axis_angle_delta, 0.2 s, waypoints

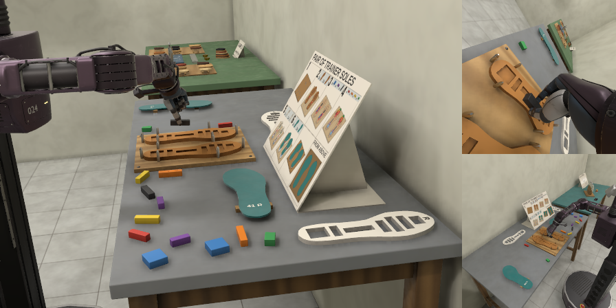R 397 256 83, 27 8 -96, -27 96 0, 4, tips 13 27 105, 13 50 105, 5 38 53, -8 35 47, -18 35 43. Base. Camera 825 -1136 502, -19 92 -34, 98 18 -5

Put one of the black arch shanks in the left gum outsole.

position: -0.5 4.2 -1.0; rotation: -0.01 0.03 1.00 2.0; gripper: 0.0; thumb: 0.1 1.5 -0.5; index: 0.2 -1.4 -0.5; middle: 0.0 -0.1 0.0; ring: 0.0 0.0 0.0; little: 0.1 -0.1 0.1
base: 0.0 0.0 0.0
